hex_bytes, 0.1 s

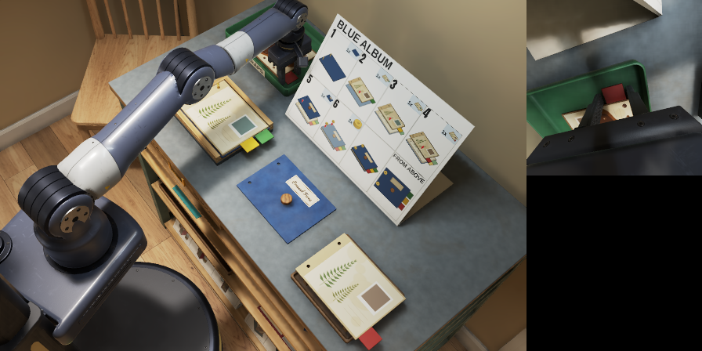R 63 1177 1072, 3 100 3, -79 4 -61, 44. Base. Camera 1196, -1 84 53, 100 1 0

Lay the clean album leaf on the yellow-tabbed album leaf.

8007FD7B3800800800996800800800
